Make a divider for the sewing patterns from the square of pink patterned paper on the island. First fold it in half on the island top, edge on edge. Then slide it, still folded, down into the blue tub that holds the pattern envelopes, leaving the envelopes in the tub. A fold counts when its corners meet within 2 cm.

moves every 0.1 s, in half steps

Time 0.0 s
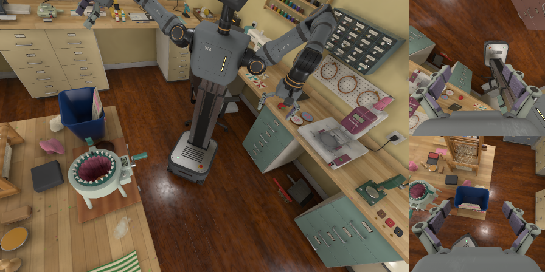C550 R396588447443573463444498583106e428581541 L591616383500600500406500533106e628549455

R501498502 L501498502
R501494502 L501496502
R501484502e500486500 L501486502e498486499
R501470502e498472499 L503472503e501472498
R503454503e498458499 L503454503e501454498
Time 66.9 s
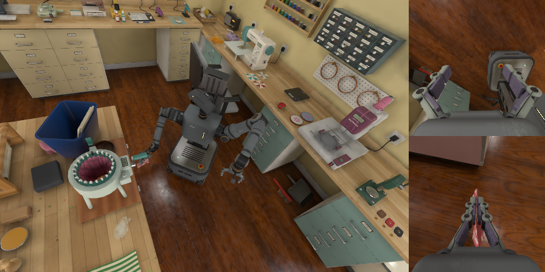C550 R418902473446574460440500580001e462810558 L591766383500600500406500533106e627699455

R500458500e500458500 L502458501e500458500
R500448500e498448499 L500448500e500450500
R500440500e496442501 L499440502e498444501
R500432500e491434503 L499432502e495440503
R500434500e491434503 L501432502e497440503
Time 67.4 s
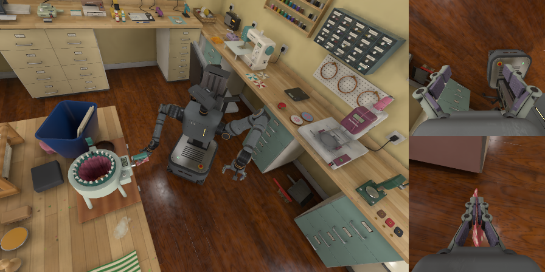C550 R418891473446574460440500580001e462801558 L591755383500600500406500533106e627690455

R499434502e493436502 L502434501e498442501
R500440500e498440501 L502440501e500442500
R500440500e500442500 L500442500e500442500
R500442500e500442500 L499442502e500442500
R500440500e500442500 L499440502e500442500
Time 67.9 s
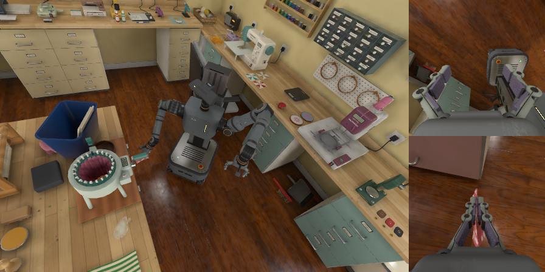C550 R418879473446574460440500580001e461789559 L591743383500600500406500533106e626679455

R502442501e500444500 L501442502e502442501
R502442501e500442500 L502440501e500444500
R502444501e500444500 L502442501e500444500
R500444500e498444499 L502444501e500444500
R500444500e498444499 L499444502e500444500
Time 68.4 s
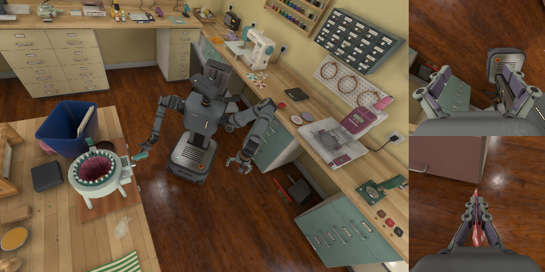C550 R418869473446574460440500580001e461778559 L591732383500600500406500533106e626668455

R500444500e498444499 L499446502e500444500
R500444500e500444500 L499444502e500444500
R500444500e500444500 L501444502e502444501
R500444500e500444500 L501444502e502444501
R500444500e500444500 L501444502e502444501
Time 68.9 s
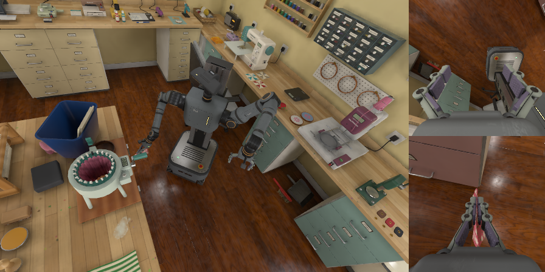C550 R418858473446574460440500580001e461767559 L591722383500600500406500533106e626657456

R500444500e500444500 L502444501e500444500
R499444502e500444500 L502442501e500444500
R499444502e500444500 L502442501e500444500
R502444501e500444500 L499444502e500444500
R502444501e500444500 L499444502e500444500
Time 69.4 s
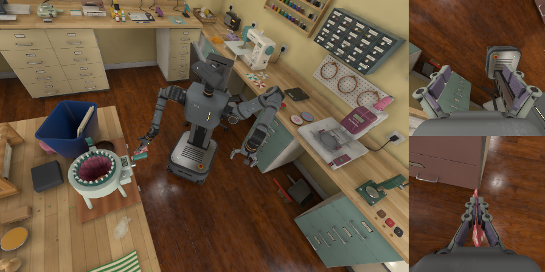C550 R418847473446574460440500580001e461757559 L591711383500600500406500533106e626646455

R502444501e500446500 L499446502e500444500
R500446500e500446500 L501446502e502446499
R500444500e498444499 L501444502e500446500
R500444500e498444499 L501444502e500446500
R500444500e500446500 L501444502e500446500
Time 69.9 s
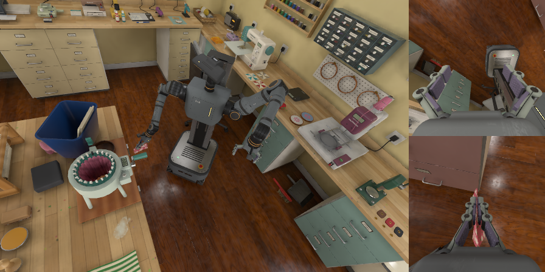C550 R418837472446574460440500580001e461746559 L591701383500600500406500533106e626636455

R499444502e500444500 L501444502e500446500
R499444502e500444500 L502444501e501444498
R500442500e500442500 L502442501e500444500
R502444501e500444500 L500444500e501444498
R502444501e500444500 L499444502e500444500
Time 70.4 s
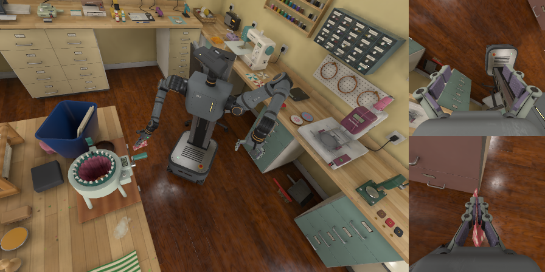C550 R418826473446574460440500580001e461736559 L591690383500600500406500533106e626625455

R502446501e500446500 L499444502e500444500
R500444500e500444500 L501444502e500446500
R500444500e500444500 L501444502e502446501
R500444500e500444500 L501444502e502444501
R499446502e502446499 L501446502e502446499
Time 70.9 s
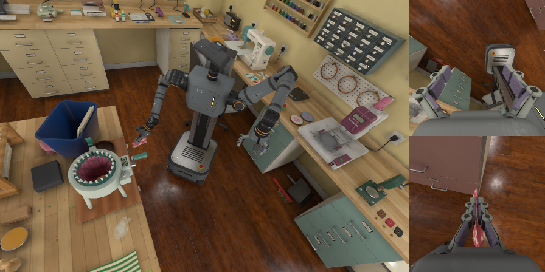C550 R418816472446574460440500580001e461725559 L591680383500600500406500533106e626615455

R501454502e507452496 L501452502e505446497
R501462502e509460497 L501462502e506454495
R502472501e507470496 L501472502e503466497
R500480500e502480499 L501482502e502478499
R500488500
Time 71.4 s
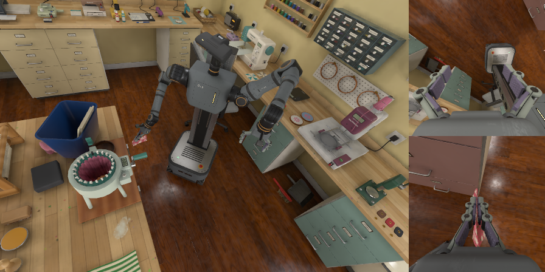C550 R418810472446574460440500580001e463718558 L591674383500600500406500533106e627607455

hold
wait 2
L501494502
R499492502 L501490502
R499484502e498484501 L499484502e498486499
R499476502e498474499 L499476502e498476499
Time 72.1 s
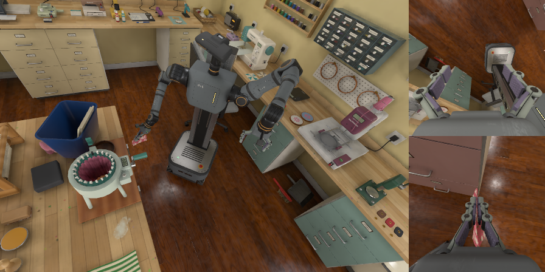C550 R418808472446574460440500580001e462717558 L591672383500600500406500533106e627606455

R501466502e501466498 L499466502e501466498
R502458501e501458498 L501458502e501458498
R502448501e500450500 L501450502e500452500
R502440501e496442501 L501440502e499446502
R499432502e491436503 L501432502e495442503
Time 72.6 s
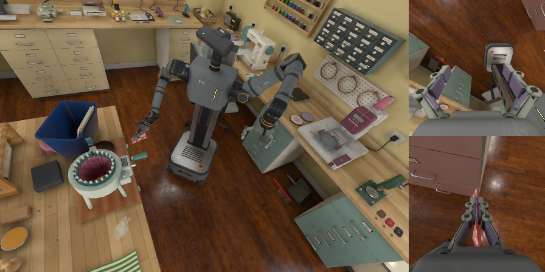C550 R418800472446574460440500580001e462709558 L591665383500600500406500533106e627598455

R499434502e491436503 L501432502e495440503
R499436502e493436502 L501434502e498442501
R500440500e498442499 L502440501e500442500
R502440501e500442500 L502442501e500442500
R502440501e500442500 L502442501e500442500
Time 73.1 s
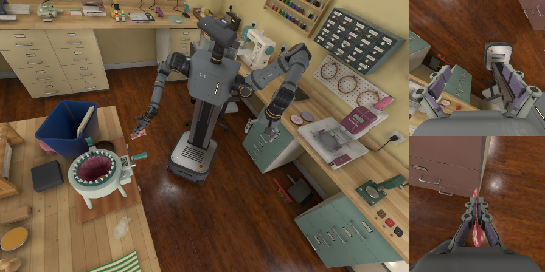C550 R418788473446574460440500580001e461697559 L591652383500600500406500533106e626586455

R502440501e498442499 L501440502e500442500
R500442500e500444500 L501442502e500444500
R500446500e501446498 L501444502e500444500
R500444500e498444499 L501442502e500444500
R499444502e498444499 L501442502e500444500
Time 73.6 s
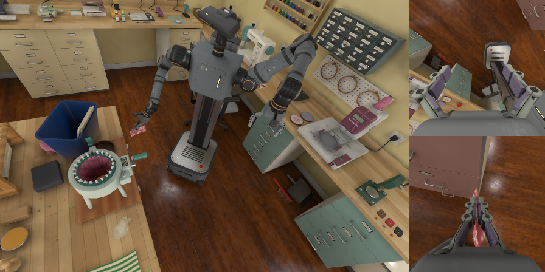C550 R418777472446574460440500580001e461686559 L591641383500600500406500533106e627575455

R501442502e498442499 L501442502e500444500
R501442502e500444500 L501444502e500444500
R502444501e500444500 L501444502e500444500
R500444500e500444500 L501444502e500444500
R500444500e500444500 L501444502e500444500
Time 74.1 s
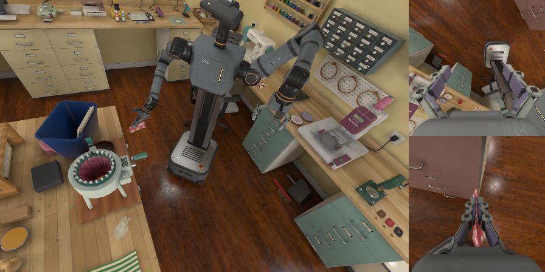C550 R418767472446574460440500580001e461675559 L591631383500600500406500533106e626565455

R499444502e500444500 L499444502e500444500
R501442502e500444500 L499444502e500444500
R501442502e500444500 L501444502e500444500
R502444501e500444500 L501442502e500444500
R500444500e500444500 L501442502e500444500
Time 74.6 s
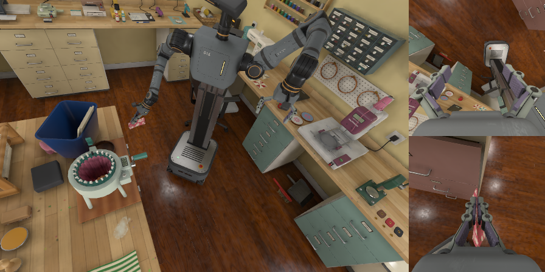C550 R418756473446574460440500580001e461664559 L591620383500600500406500533106e626554455

R500444500e501446498 L501444502e500444500
R499442502e498442499 L501442502e500444500
R501442502e500442500 L501442502e500444500
R501444502e500444500 L501444502e500444500
R502442501e500444500 L501442502e500444500
